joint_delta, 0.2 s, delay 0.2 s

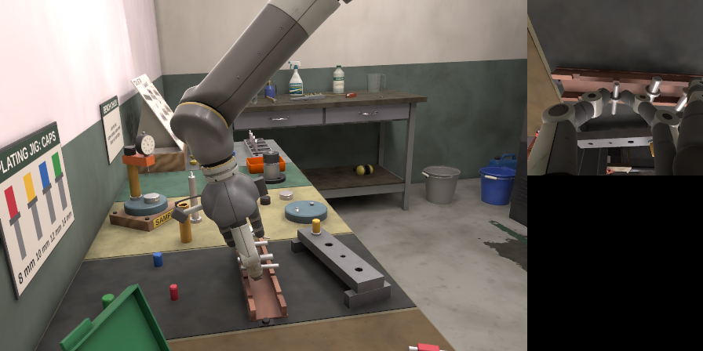R joints -5 71 -19 67 0 69 50, 660 -76 51, -25 -2 -97, 8 -100 0, 13, tips 0 -19 175, 30 111 168, 0 17 178, -30 110 169. Torso joints 950. Camera 687 592 425, -7 -95 -30, -100 9 -4

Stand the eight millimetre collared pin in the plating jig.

R489393498678622313597487t500514495i500493504m500477490r500489506
